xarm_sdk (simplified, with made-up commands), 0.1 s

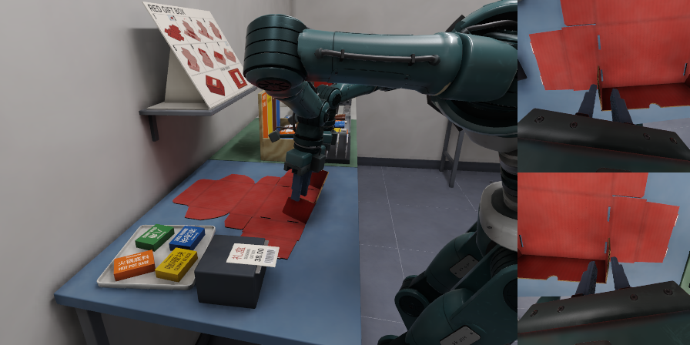R 452 -55 85, 14 3 -99, 52 -85 4, 26. L 406 135 86, 14 3 -99, -6 -100 -4, 26. Base. Camera 67 802 453, 53 -76 -38, -83 -55 -4
right.set_servo_cartesian([451.6, -54.6, 84.8, 177.4, -7.6, 31.6])
right.set_gripper_position(202)
left.set_servo_cartesian([406.4, 134.8, 86.4, -177.6, -8.0, -4.0])
left.set_gripper_position(202)
base.move(0.0, 0.0, 0.0)

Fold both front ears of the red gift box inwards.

right.set_servo_cartesian([472.9, -64.1, 97.9, 179.6, -6.9, 19.8])
right.set_gripper_position(279)
left.set_servo_cartesian([419.7, 154.4, 99.4, -179.7, -7.6, 7.8])
left.set_gripper_position(279)
base.move(-0.1, -0.1, 0.0)
